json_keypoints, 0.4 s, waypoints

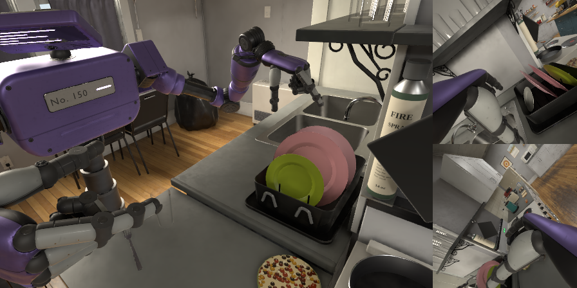R 829 -254 413, 8 99 -6, 97 -9 -20, 106, tips 27 -12 218, 27 165 220, 11 76 130, -17 70 116, -38 68 104. L 750 571 254, 31 -2 -95, -95 0 -31, 122, tips 26 19 216, 26 -182 217, 11 -76 130, -17 -71 115, -37 -68 104. Camera 1188 -405 659, -59 65 -48, 76 65 -6
{"right": {"points": [819.6, -373.7, 420.3, 768.0, -248.4, 425.4, 890.9, -260.2, 400.0], "thumb": [26.5, -11.6, 217.7], "index": [26.8, 164.9, 219.7], "middle": [11.0, 76.4, 130.1], "ring": [-17.5, 70.2, 116.1], "little": [-37.6, 68.5, 104.5]}, "left": {"points": [712.5, 573.3, 368.1, 682.3, 570.9, 232.1, 817.1, 571.3, 276.1], "thumb": [26.2, 18.7, 216.0], "index": [26.5, -182.4, 217.0], "middle": [10.6, -76.3, 129.9], "ring": [-17.1, -70.5, 115.0], "little": [-37.1, -68.1, 104.1]}}

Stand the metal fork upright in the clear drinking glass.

{"right": {"points": [779.2, -355.8, 396.6, 721.9, -242.0, 362.2, 831.6, -238.7, 365.8], "thumb": [26.5, -3.3, 217.8], "index": [26.8, 147.0, 219.5], "middle": [11.0, 76.4, 129.9], "ring": [-17.7, 70.3, 116.1], "little": [-37.3, 68.5, 104.1]}, "left": {"points": [712.4, 573.3, 368.2, 682.3, 570.8, 232.2, 817.0, 571.2, 276.2], "thumb": [26.3, 18.6, 216.0], "index": [26.4, -182.6, 217.8], "middle": [10.6, -76.7, 130.1], "ring": [-17.2, -70.6, 114.4], "little": [-36.7, -68.0, 104.1]}}
